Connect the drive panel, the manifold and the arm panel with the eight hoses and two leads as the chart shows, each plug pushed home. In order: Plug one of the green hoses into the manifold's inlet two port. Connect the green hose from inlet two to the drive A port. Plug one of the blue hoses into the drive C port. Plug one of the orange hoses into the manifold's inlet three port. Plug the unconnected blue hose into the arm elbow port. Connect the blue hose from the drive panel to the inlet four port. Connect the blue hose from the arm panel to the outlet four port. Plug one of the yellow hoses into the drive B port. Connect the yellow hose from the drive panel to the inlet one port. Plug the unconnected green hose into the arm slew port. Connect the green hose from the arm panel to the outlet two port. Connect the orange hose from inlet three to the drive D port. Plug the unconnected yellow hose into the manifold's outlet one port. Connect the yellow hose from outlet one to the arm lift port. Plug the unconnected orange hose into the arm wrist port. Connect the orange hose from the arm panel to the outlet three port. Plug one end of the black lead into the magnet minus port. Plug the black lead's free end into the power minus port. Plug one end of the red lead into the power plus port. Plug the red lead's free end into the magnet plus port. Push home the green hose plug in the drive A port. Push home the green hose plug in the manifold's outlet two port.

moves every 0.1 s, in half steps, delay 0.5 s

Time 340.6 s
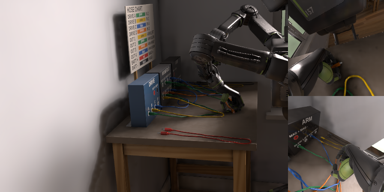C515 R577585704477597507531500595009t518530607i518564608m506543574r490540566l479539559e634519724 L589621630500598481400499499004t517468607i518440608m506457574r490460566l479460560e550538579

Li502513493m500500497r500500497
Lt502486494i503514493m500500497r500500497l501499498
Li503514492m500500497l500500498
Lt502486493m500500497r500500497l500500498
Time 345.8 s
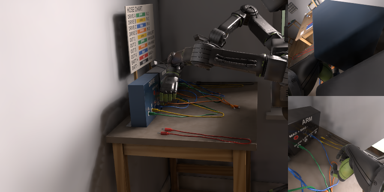C515 R577585704477597507531500595009t518530607i518564608m506543574r490540566l479539559e634519724 L512610642488599509532495595000t518465606i519444608m507455563r490457556l478458550e552548591

hold
L495498501
L492498502e501508505
L492498502e500514504
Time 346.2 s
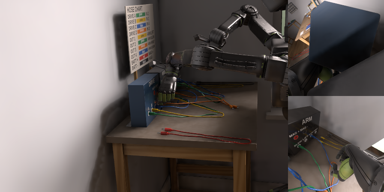C515 R577585704477597507531500595009t518530607i518564608m506543574r490540566l479539559e634519724 L511610642488599509532495595000t517465606i519444608m507455563r490457556l478458550e552551592

L490498501e500512504
L489498503e500514507
L489498503
hold
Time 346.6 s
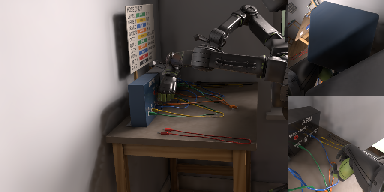C515 R577585704477597507531500595009t518530607i518564608m506543574r490540566l479539559e634519724 L511610642488599509532495595000t517465606i519444608m507455563r490457556l478458550e552551592

hold
hold
hold
L493498500
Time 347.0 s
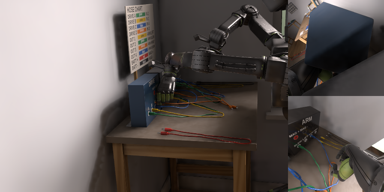C515 R577585704477597507531500595009t518530607i518564608m506543574r490540566l479539559e634519724 L510610642488599509532495595000t517465606i519444608m507455563r490457556l478458550e552554593

hold
hold
Lt504485492i503516490
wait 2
L499498497
L508498495
